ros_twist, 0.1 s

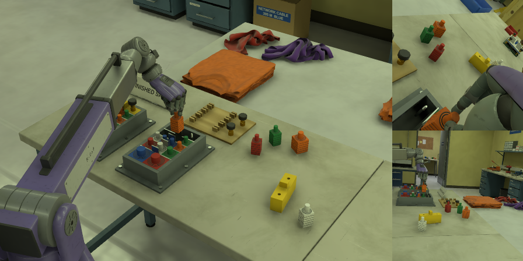R 588 373 159, 1 1 -100, 60 -80 0, 0, tips 15 38 122, 16 62 122, 7 33 71, -8 29 65, -17 31 57. Base. Camera -58 -935 1115, 39 72 -58, 87 -50 -3

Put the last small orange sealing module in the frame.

twist: {linear: {x: 0.000, y: 0.000, z: 0.000}, angular: {x: 0.00, y: 0.00, z: 0.00}}
gripper: {position: 0.000}
thumb: {thumb_x: 0.000, thumb_y: 0.000, thumb_z: 0.000}
index: {index_x: 0.000, index_y: 0.000, index_z: 0.000}
middle: {middle_x: 0.000, middle_y: 0.000, middle_z: 0.000}
ring: {ring_x: 0.000, ring_y: 0.000, ring_z: 0.000}
little: {little_x: 0.000, little_y: 0.000, little_z: 0.000}
cmd_vel: {linear: {x: 0.000, y: 0.000}, angular: {z: 0.00}}
